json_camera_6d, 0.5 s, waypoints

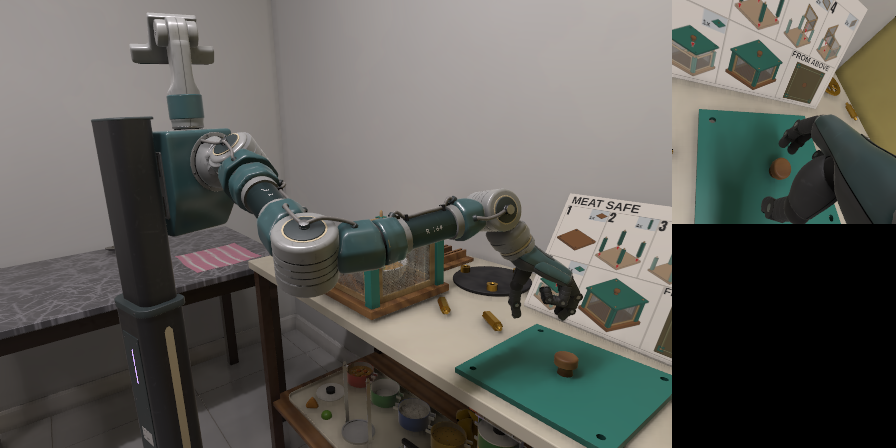R 369 158 774, 3 96 29, 100 -2 -4, 62, tips 14 8 124, 23 86 125, 6 85 125, -10 40 66, -22 39 59. Base. Camera 476, -5 -97 -24
{"arm": {"position": [0.369, 0.158, 0.774], "rotation": [0.035, -0.290, 0.956, 0.999, -0.022, -0.043], "gripper": 0.062, "thumb": [0.014, 0.008, 0.124], "index": [0.023, 0.086, 0.125], "middle": [0.006, 0.085, 0.125], "ring": [-0.010, 0.040, 0.066], "little": [-0.022, 0.039, 0.059]}, "base": [0.000, 0.000, 0.000]}

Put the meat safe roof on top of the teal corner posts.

{"arm": {"position": [0.405, 0.195, 0.745], "rotation": [0.184, -0.248, 0.951, 0.981, -0.007, -0.192], "gripper": 0.062, "thumb": [0.015, 0.008, 0.124], "index": [0.023, 0.086, 0.125], "middle": [0.006, 0.085, 0.125], "ring": [-0.010, 0.040, 0.066], "little": [-0.022, 0.039, 0.059]}, "base": [0.000, 0.000, 0.000]}
